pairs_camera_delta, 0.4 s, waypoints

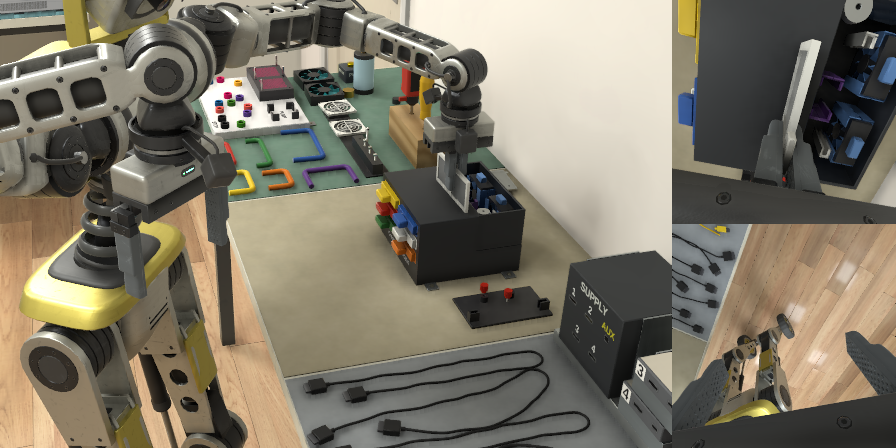R -161 34 966, -1 86 51, -57 41 -71, 110. L 208 -74 1664, -1 86 51, 96 -13 24, 5. Base. Camera 931, 1 -86 -50

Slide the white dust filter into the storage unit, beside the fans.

R: position x=+0 y=+0 z=+0 | L: position x=+1 y=+4 z=+2 rotation rx=-0.7 ry=+0.2 rz=-0.3 grip=+10 | base forward=+0 left=+0 turn_left=+0.0
